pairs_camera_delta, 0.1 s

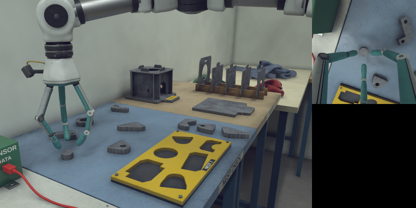R -215 90 680, 1 96 28, 60 -23 77, 40, tips 0 -27 199, 23 14 199, -23 13 199. Base. Camera 1185, 0 -96 -28

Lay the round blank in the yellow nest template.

position x=-6 y=+2 z=+0 rotation rx=+0.0 ry=-0.1 rz=+0.3 grip=-1 thumb thumb_x=+0 thumb_y=+0 thumb_z=+0 index index_x=+1 index_y=+0 index_z=+0 middle middle_x=+0 middle_y=-1 middle_z=+1 | base forward=+0 left=+0 turn_left=+0.0
